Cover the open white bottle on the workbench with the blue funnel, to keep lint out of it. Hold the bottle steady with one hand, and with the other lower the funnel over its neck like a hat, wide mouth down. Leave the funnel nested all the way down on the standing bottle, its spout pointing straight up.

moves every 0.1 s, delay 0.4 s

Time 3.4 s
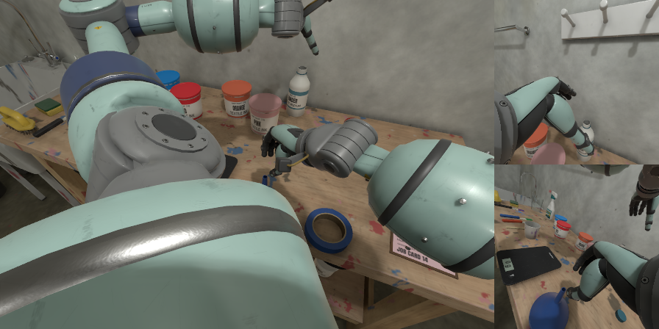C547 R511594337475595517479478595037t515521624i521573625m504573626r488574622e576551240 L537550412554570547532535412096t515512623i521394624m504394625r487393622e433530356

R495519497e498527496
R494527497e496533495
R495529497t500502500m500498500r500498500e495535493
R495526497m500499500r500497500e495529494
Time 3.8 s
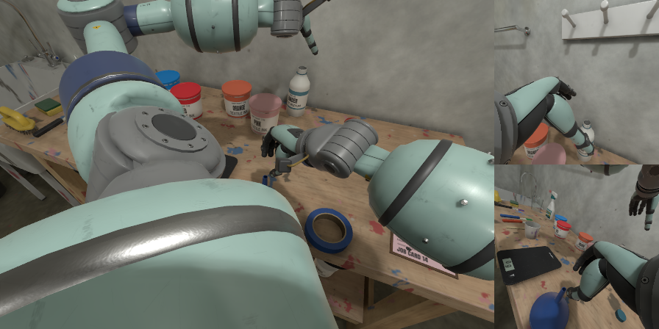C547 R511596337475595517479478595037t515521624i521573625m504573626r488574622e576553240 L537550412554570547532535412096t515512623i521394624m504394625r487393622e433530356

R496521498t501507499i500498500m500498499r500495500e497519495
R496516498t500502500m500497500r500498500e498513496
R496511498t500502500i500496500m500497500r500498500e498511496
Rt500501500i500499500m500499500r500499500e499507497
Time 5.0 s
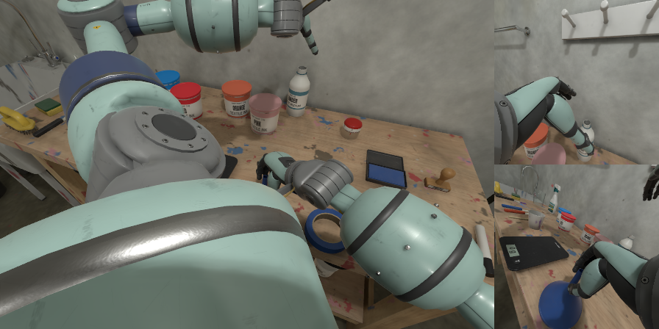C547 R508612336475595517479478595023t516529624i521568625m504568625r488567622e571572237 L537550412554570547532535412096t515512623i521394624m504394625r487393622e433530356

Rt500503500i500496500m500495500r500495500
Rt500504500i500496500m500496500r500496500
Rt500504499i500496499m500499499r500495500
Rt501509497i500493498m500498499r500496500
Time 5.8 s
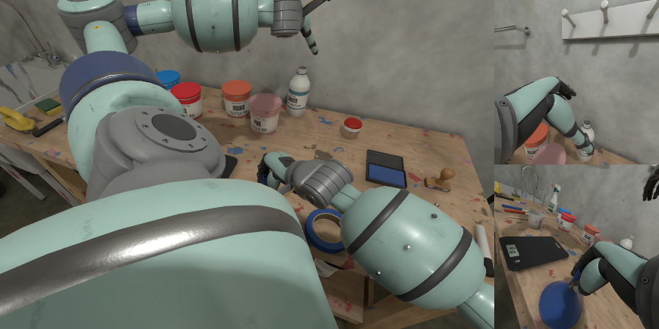C547 R508612336475595517479478595011t515534624i521559626m504560625r488556622e571572237 L537550412554570547532535412096t515512623i521394624m504394625r487393622e433530356

R504472494i500492497 L501511504500493495500
R511461490500503500500 L504516506500490493500
R519457486499506499500 L506520508500488492500
R528458483499507499500t501513496m501494498e529468483 L506522509500487492500
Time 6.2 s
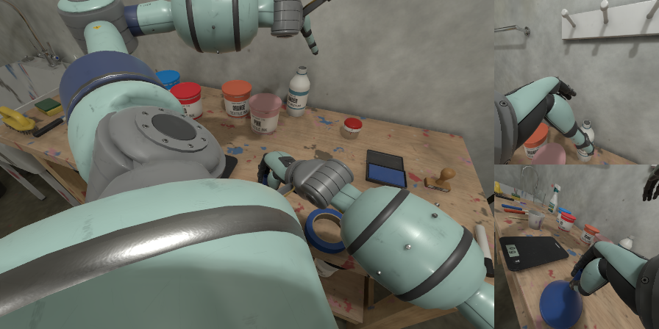C547 R508610336475595517479478595009t515535624i520558625m504560625r488553622e572570237 L537551412554569548534535413096t515512623i521394624m504394625r487393622e434531357

R534463481499508499500e531466478 L506522508501487492500
R538467480499509499500t501515495i499491497e531461474 L505522508501487491500
R539470481499509500500t502517494i499490496m500494497e528461472 L505522509500487491500
R541470484499509500500t501515495i499491497e525460470 L505522509500487491500
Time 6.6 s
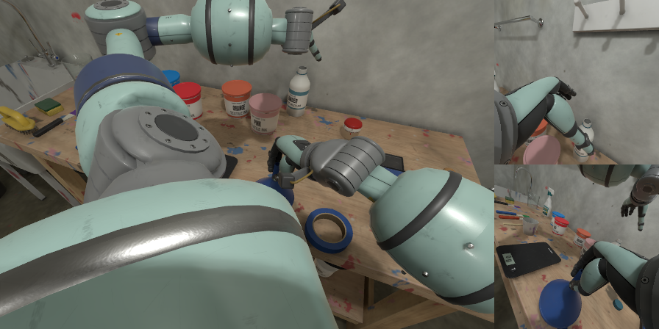C547 R517593331477596518485478597009t515535624i521557625m504560625r488553622e580560234 L540559416552563557551530420096t515512623i521394624m504394625r487393622e442536361

R541471488499509499500t501512496i500493498m500495498e518467474 L506522508501487491500
R543471491499509499500 L506522508501487491500
R543471493499509499500 L505523509500487492500
R544471495499509499500 L504522509500487492500e538523502
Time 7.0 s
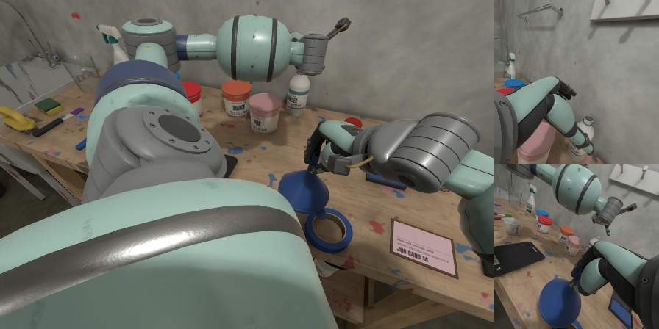C547 R534579323480596520499479598008t515535624i521557625m504560625r488553622e592542223 L542568420548557567569522431096t515512623i521394624m504394625r487393622e452544365

R544472496499509499500 L504522507500487491500e539521501
R545471498499509499500 L504521506501487491500
R543474499499509499500 L503522506501488492500
R538475501500507499500 L502519506500490493500
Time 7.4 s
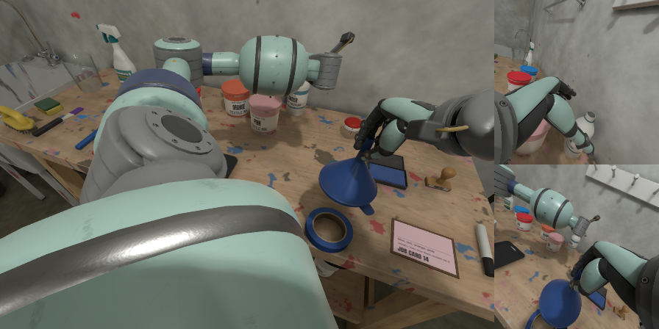C547 R554567320484596521512481597008t515535624i521557625m504560625r488553622e596532214 L545578425541551576583513446096t515512623i521394624m504394625r487393622e463552366

R533479501500505500500 L502517505500492495500e529523494
R524485500 L501514504500496497500e524522494
R516489499 L499513502e518517495
R508494499500500499500 L498507501e515513496
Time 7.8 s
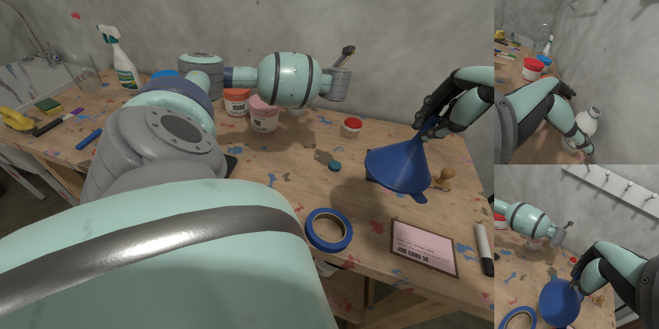C547 R573556320488597522524481595008t515535624i521557625m504560625r488553622e598525208 L547587428533546582593502462096t515512623i521394624m504394625r487393622e472559365

hold
hold
hold
Rt501511497i499494498
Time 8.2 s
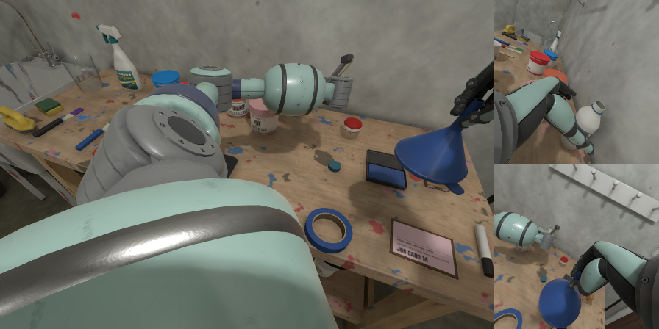C547 R582551321488597522526481595008t515535624i521557625m504560625r488553622e598524207 L547593429531545584594500466096t515512623i521394624m504394625r487393622e475565364

hold
R497499500
hold
Rt501510497
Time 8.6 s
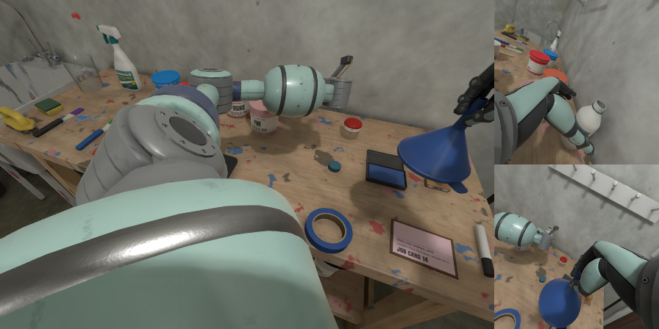C547 R582551321488597522525481595008t515535624i521557625m504560625r488553622e598524207 L547593430531545584594500465096t515512623i521394624m504394625r487393622e475565364

Ri499495498
hold
R498500499
L499502507
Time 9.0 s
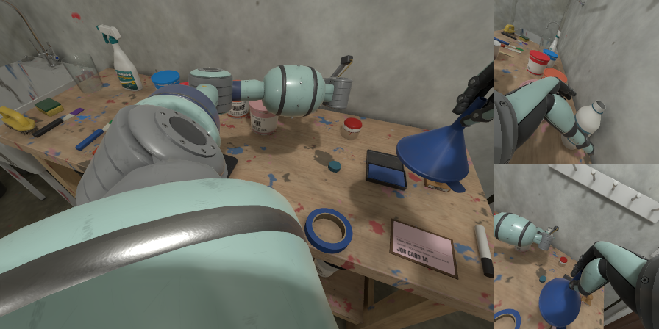C547 R581551321488597522525481595009t515535624i521557625m504560625r488553622e598524207 L547593430531545584594500465096t515512623i521394624m504394625r487393622e475565364

Ri500494498 L501506521e524517494
L503511533500499500500e531525490
L503516539500499500500e537527487
L502522536
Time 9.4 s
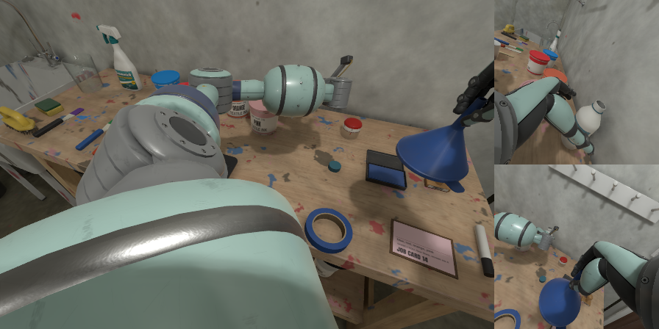C547 R581552321488597522526481595009t515535624i520557625m504560625r488553622e598524207 L548593431531545584594500465096t515512623i521394624m504394625r487393622e475565364

L500531527
L498536515
L496538505
L496533499t500497501i500503501m500503500r500504500
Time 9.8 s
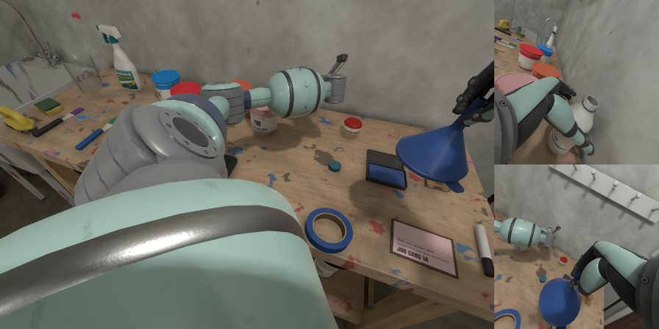C547 R581551321488597522526481595009t515535624i521557625m504560625r488553622e598524207 L549600446530546584594500467096t515512623i521394624m504394625r487393622e484573360

R498499499 L496524498t500496501i500502501m500501500
L496514498t500490503i500505502m500503501
Lt500499500i500502500m500502500
L497500498
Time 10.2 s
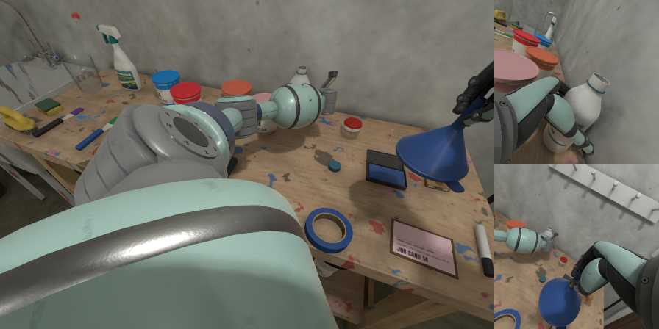C547 R581551321488597522525481595009t515535624i521557625m504560625r488553622e598524207 L549616451530545584594500466096t515512623i521395624m504394625r487394622e490579357

Lt500501500m500500499r500502500
Lt500496500i500503500m500503500r500505500
Lt500494500i500506500m500505500r500505500
Lt500496500i500506500m500505500r500505500
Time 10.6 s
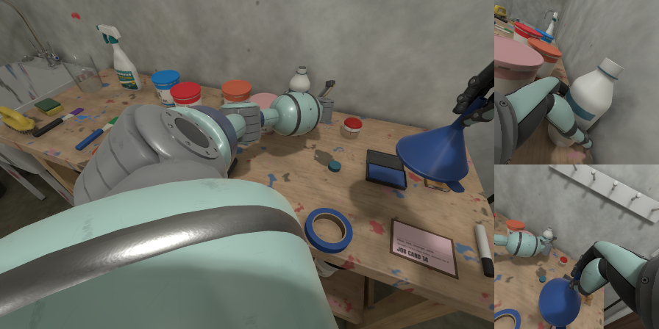C547 R581551321488597522525481595009t515535624i521557625m504560625r488553622e598524207 L549620451530545584594500466094t515507624i521399625m504397625r488397622e491580356

Lt500497500i500505500m500505500r500505500
Lt500496500i500506500m500505500r500505500
Li500506500m500505500r500505500
Lt500496500i500506500m500505500r500505500
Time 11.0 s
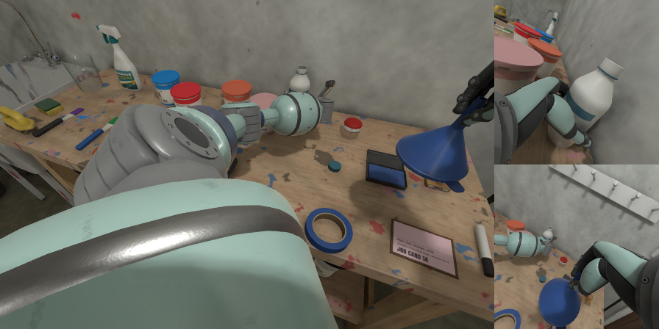C547 R581551321488597522525481595009t515535624i521557625m504560625r488553622e598524207 L549620451530545584594500466084t515502625i521404625m504402625r488403622e491580356

Lt500496500i500500501m500505500r500505500
Lt500496500i500499500m500505500r500505500
Lt500496500m500505500r500505500
Li500502500m500501500r500501500
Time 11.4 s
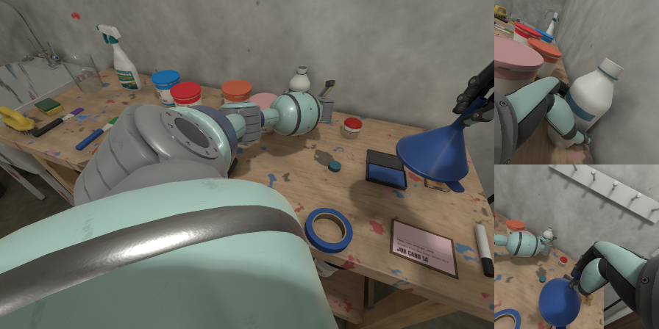C547 R581551321488597522525481595009t515535624i521557625m504560625r488553622e598524207 L549620451530545584594500466074t515498625i521410625m504408625r488409621e491580356

Lt500488500i500507500m500502500r500501500
Lt500480499i500511500m500504499r500502500
L497497497t501479499i500510500r500503500
L502489494t501478499i500511500m500508500r500504500
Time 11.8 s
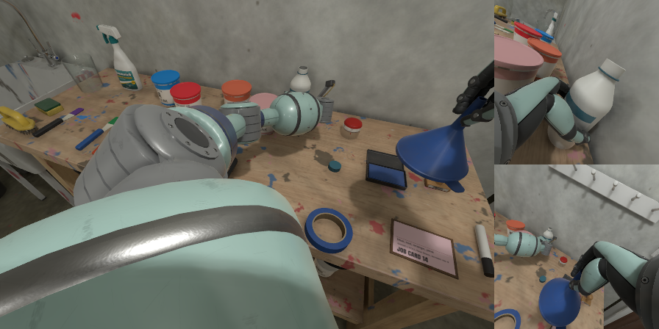C547 R581551321488597522525481595009t515535624i521557625m504560625r488553622e598524207 L549620451530545584594500466071t515497624i521410625m504411625r488412621e491580356

L508480489i500512500m500509500e517501495
L515472479
L518472467
L519479457501504500500e509512491
